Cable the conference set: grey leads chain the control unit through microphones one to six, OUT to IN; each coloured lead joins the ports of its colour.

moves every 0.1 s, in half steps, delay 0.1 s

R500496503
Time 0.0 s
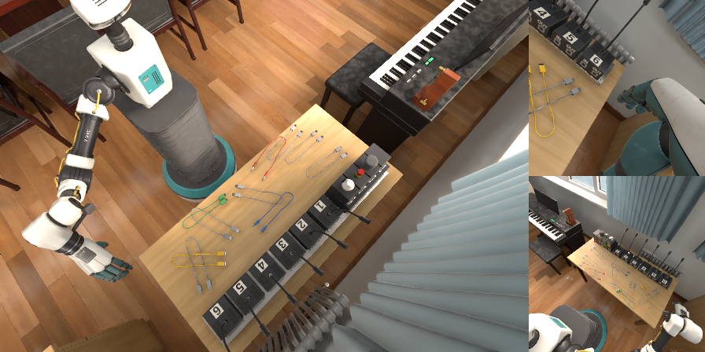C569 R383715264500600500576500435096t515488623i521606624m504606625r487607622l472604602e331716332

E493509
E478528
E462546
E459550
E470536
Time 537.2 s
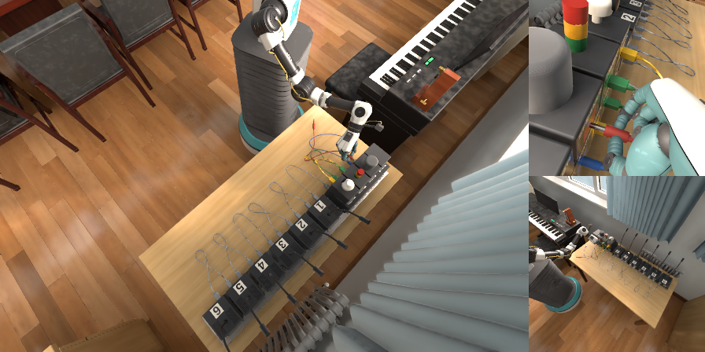C569 R602771378527591468426499433001t517535606i519556607m507545563r489543556l478542551e550749461

R510498493t503512495
hold
hold
R505498497
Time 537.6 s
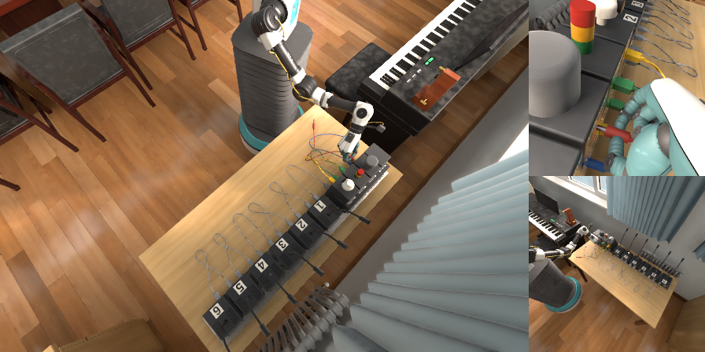C569 R603771377527591468426499433001t516535606i519556607m507545563r489543556l478542551e550748460

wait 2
R502498499t502506497i501494497
R501496502t500500499i500499500
Rt500498500i500502500
R501496504t500495500i500504500
Rt500493501i499507500m500499503r500499502l500499501
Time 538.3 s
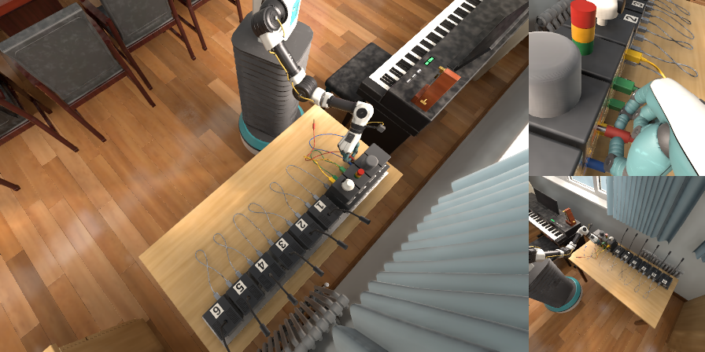C569 R604771377527591468426499433004t516533605i518558608m507545563r489543556l478542551e550748460

R497496507497500499500t501495501i499508500m500499507r500500504l501498505
R494496509496498498500t501499501i499504500m500498507r500499504l500499503
R491496511494496495500m500500506r501497504l501498505
R486498515490496490500i500499500m500500505r500498504
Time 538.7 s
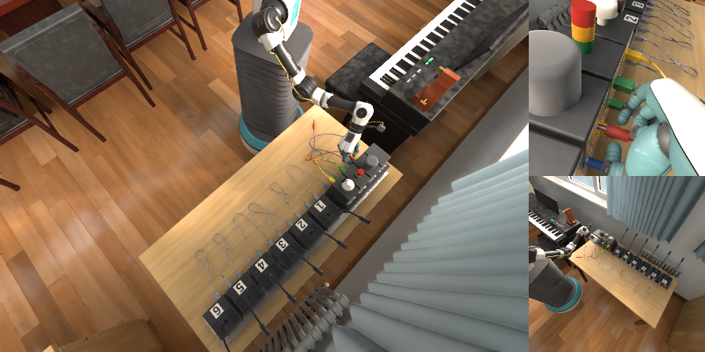C569 R603771378528590467426499433012t517528607i517566608m507543570r490542560l478541555e549750462

R483500517488496486500r500499505l501499504
R485500517489496488500l500500502
R490496514493496493500
R494496509
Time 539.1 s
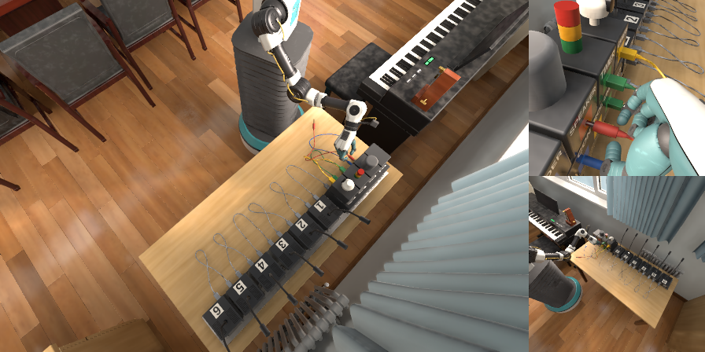C569 R601771380536585462428500431011t517529607i517565608m507543574r490540565l479539559e542756465

hold
hold
R499496503499500498500
hold
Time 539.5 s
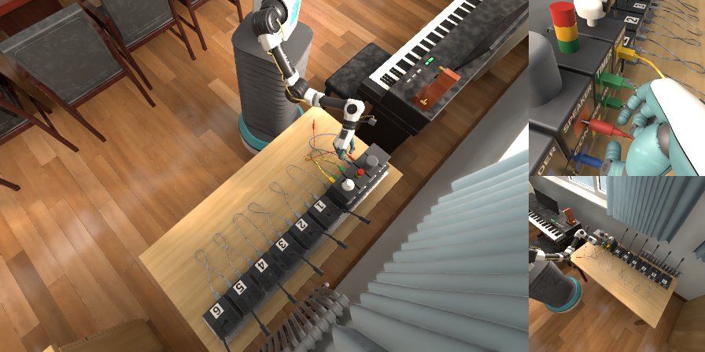C569 R601771381537585462428500430011t517529607i517565608m507543574r490540566l478539559e542756465

hold
Rt501505500i501495500
hold
Rt500504500i500495500
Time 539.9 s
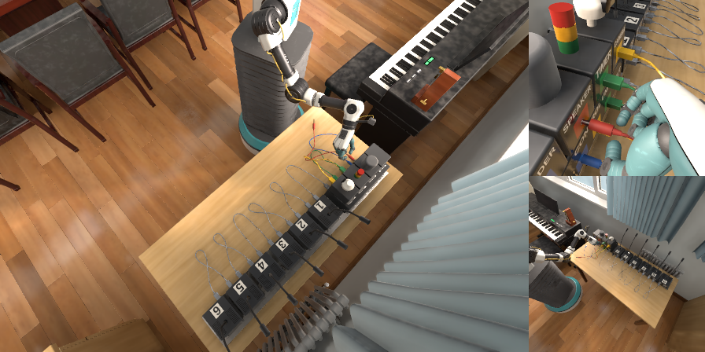C569 R601771381537585462428500430005t518532607i518561608m507543574r490540566l478539559e542757465

Ri500495500
Rt500501500i501495500
Rt500502500i501495500
Rt500503500i500499500
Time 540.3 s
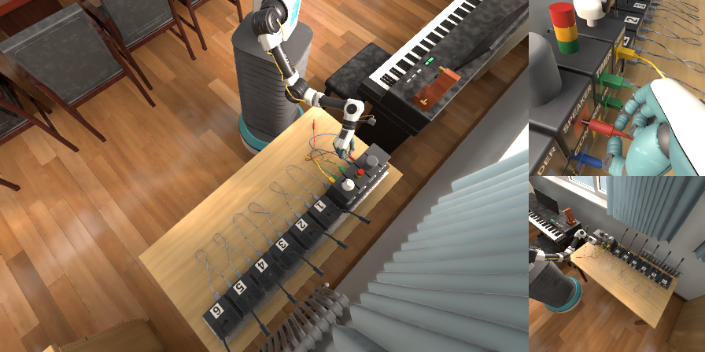C569 R601771381537585462428500430000t518534607i519556608m507543574r490540566l478539559e542757465

Rt500503500i500501500
Rt500504499
Rt500501498i500496498
Rt501502498i501493497m500500497r500500497l501500498
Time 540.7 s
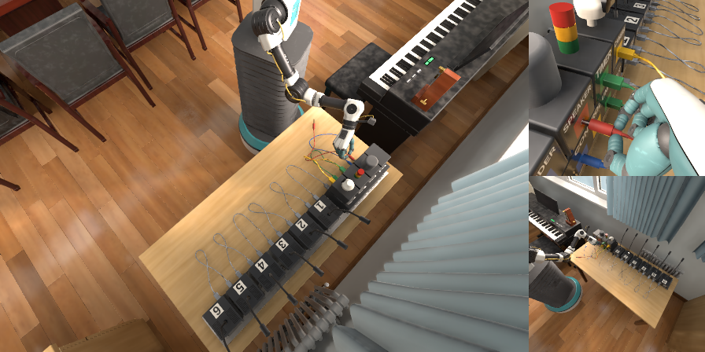C569 R601771381537585462428500430000t517537607i519557608m507543574r490540566l478539559e542757465

hold
R502496499t500504498i501494497m500500497r500500497l501501497
R505496497500504500500m500500497r500500497
R510496490500506500500m500500497l501500498
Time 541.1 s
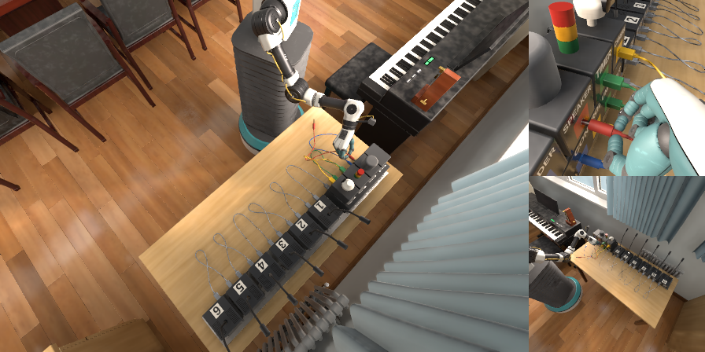C569 R601771381537585461428500431000t517536606i519555608m507543570r490540562l479540556e542756465

R517496486500510500500t501505497i501493497m500500497r500500497l500500498
R520494484500510500500t502506497m500500497l500500498
R520494486500512500500t502507496i502492496m500500497r500501497l500500498
R515494490499510498500t502508496i502491495m500500497l500501498
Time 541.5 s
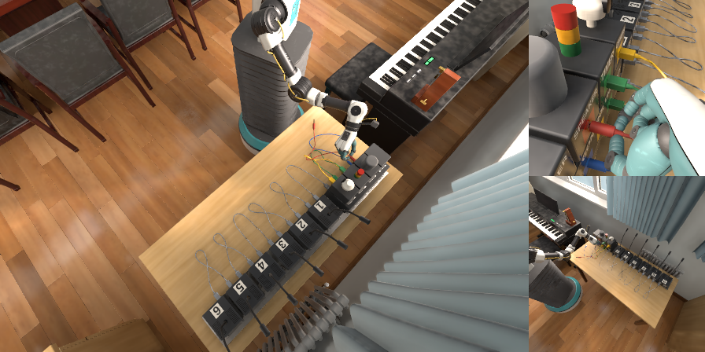C569 R603771378533585460423500436000t516536606i519554607m507543566r490540559l479540553e547752463

R514492493499506498500t503509496i502490495r500501498l500501498
R516490491m500501498
R518490490r500501499l500501499
Rm500501499
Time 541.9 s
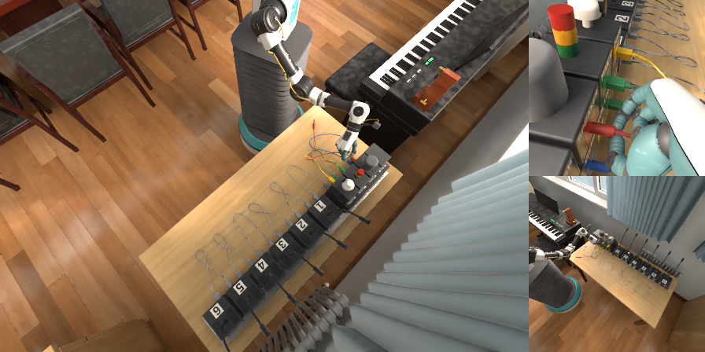C569 R603771378532585458421500438000t516537605i520554607m507544563r490542557l478541551e548751463

hold
Rr499501499
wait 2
R511494495t503508496i501492495m500500501r500500501
R504494499499500498500t503501499i500500498m500499505r500500503l501499503
R501496502t502493502i499508500m500499509r500498508l501497505
R498494504t501491501i498512501m499501507r500499506l500499504
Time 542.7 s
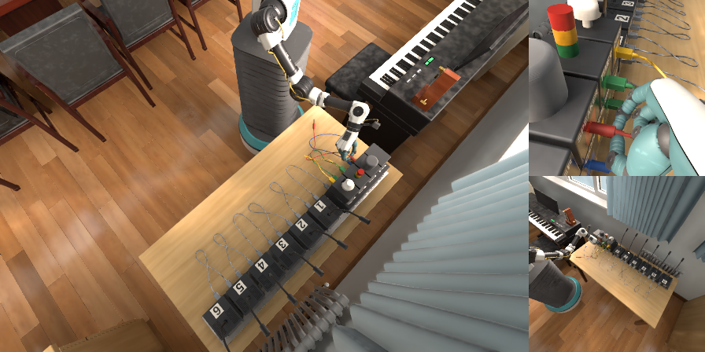C569 R603771378533584458421500438000t516537605i520556607m507544566r490542558l478541553e547752463

R492482510501500502500t501490501i498512501m499500506l500499502
R480466521501498502500t500495500i498506500r500500502l500500502
R462444541500492500500i499501500m500499502r500500502
R448438558500482500500r500500502l501500502
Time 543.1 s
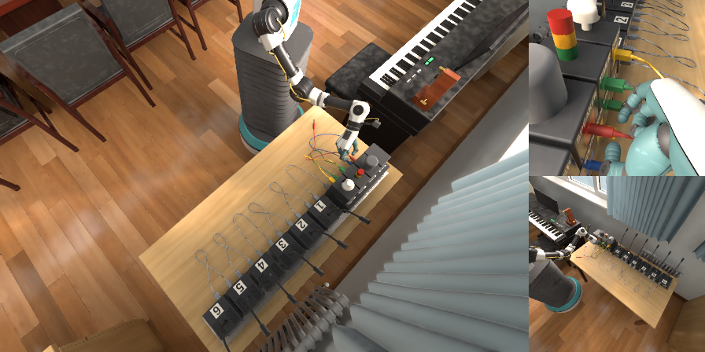C569 R601768380533585458422500438014t517527606i518568608m506544574r490541564l478539557e545754465

R446456562501464502500i500499500l501500502
R454486554502446503500t500501500r500499501
R463512545501436504500
R469520539499432503500
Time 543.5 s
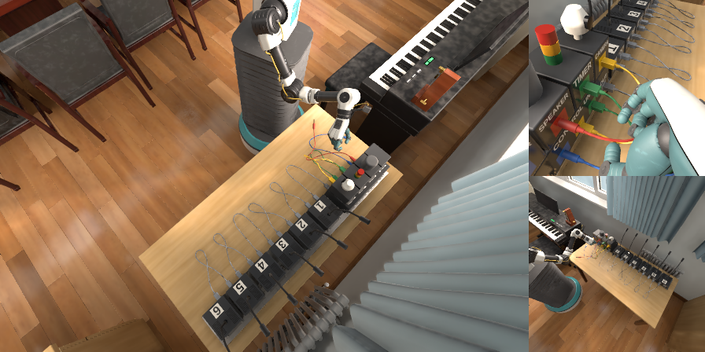C569 R592762391542585469440500420014t517527606i517567608m506543574r490540566l479539559e529764468

R470522538501432502500
R473522538501432502500
R473520538499432503500
R476520539499432503500
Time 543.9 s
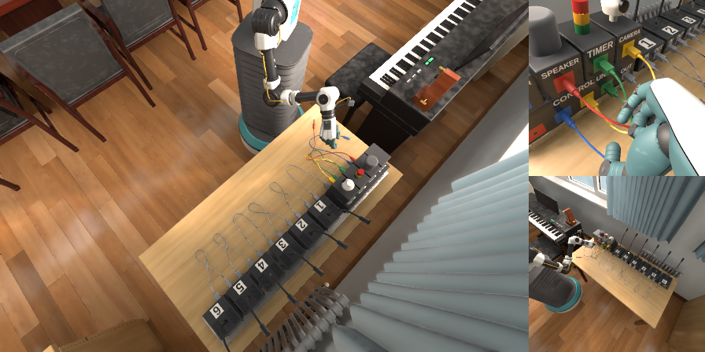C569 R587767398550586490481500402013t517527606i517567608m506543574r490540566l479539559e505766463

R476520539501432504500
R476520539502434503500
R476518539499432503500
R477516538499432503500
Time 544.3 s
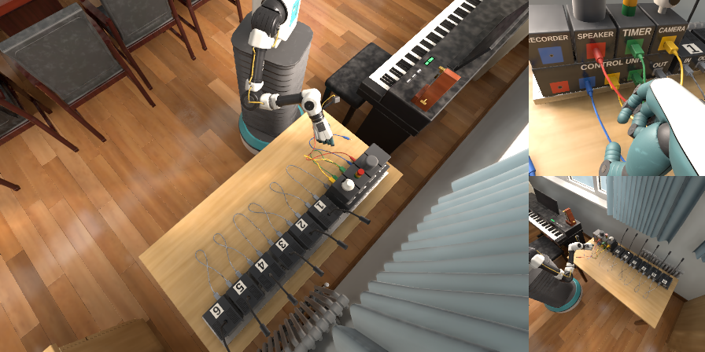C569 R582771406547588512525500403013t517527606i517567608m506543574r490540566l479539559e477753449

R480514538499432503500
R479514536501434502500
R479514536498432501500
R481516535498434501500
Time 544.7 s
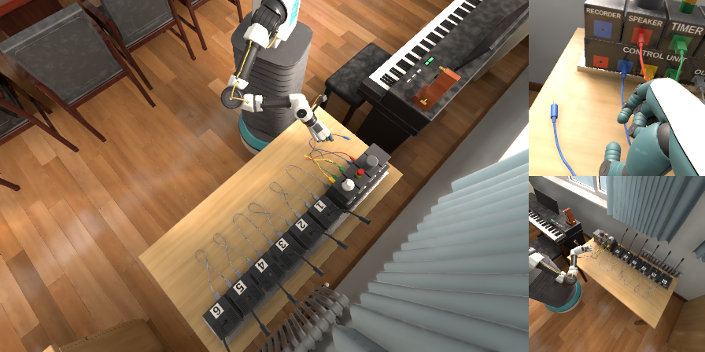C569 R577775414536588530564500423013t517527606i517567608m506543574r490540566l479539559e463724432

R486518532498438501500
R487520526498446501500
R487520526498450501500
R485522527497450502500
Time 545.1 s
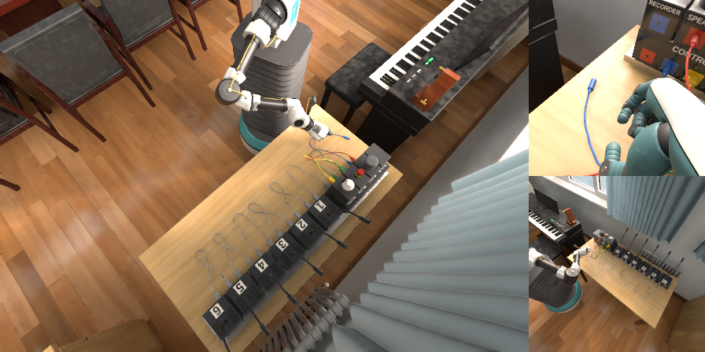C569 R573779421521589540589500454013t517527606i517567608m506543574r490540566l479539559e465713427

R484526533498446501500
R486528532497450499500
R489528530497454499500
R493526522497468499500
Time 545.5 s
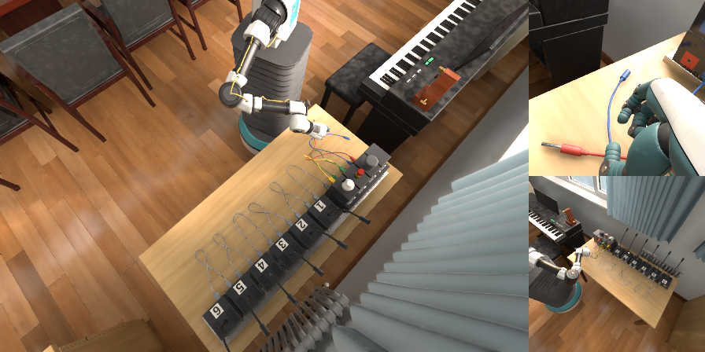C569 R569784426507590544599500485013t517527606i517567608m506543574r490540566l479539559e467725431

R496522515500480500500
R497514507
hold
hold
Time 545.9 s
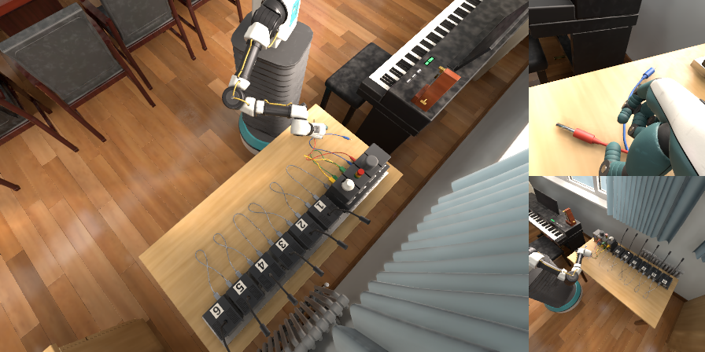C569 R568788429502590544600500497013t517527606i517567608m506543574r490540566l479539559e469731433

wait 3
R501498502
hold
hold
R501506512
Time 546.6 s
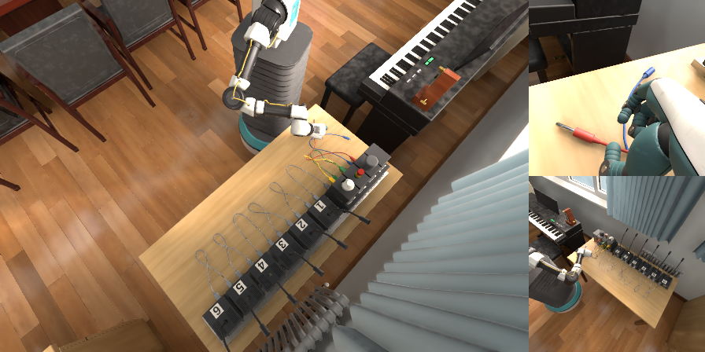C569 R568789428502590544600500497013t517527606i517567608m506543574r490540566l479539559e469732434

R503516525498502501500
R504530541498504501500
R504538548500506500500
R502542542500506500500
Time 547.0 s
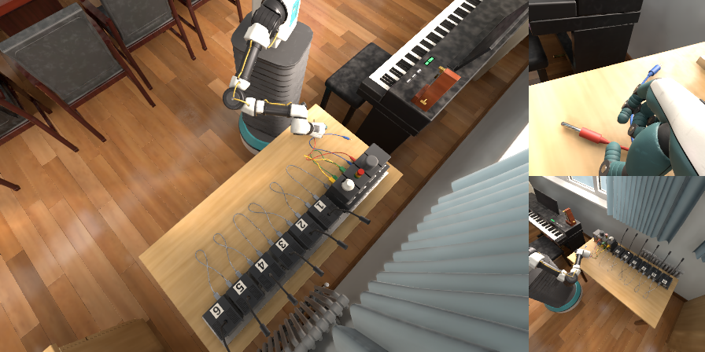C569 R569793433502590543600500495013t517527606i517567608m506543574r490540566l479539559e468739440

R501538529
R501528516
R502518506
R501508502
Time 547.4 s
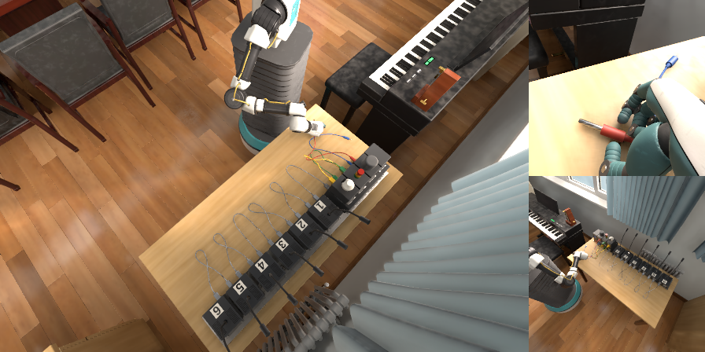C569 R569800438503590544600500493013t517527606i517567608m506543574r490540566l479539559e469747446

hold
Rt499500500
hold
Ri500499500
Rt499504500i500495500
hold
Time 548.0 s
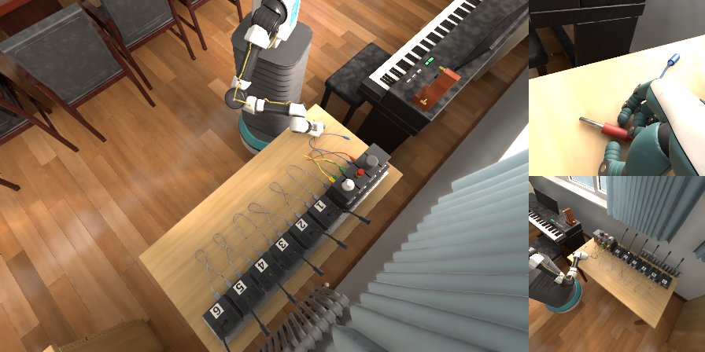C569 R569800438503590543600500493012t518528606i518566607m506543574r490540566l479539559e469747446

Ri500495500
Rt500503500i501495500
hold
Rt500498501i501495501
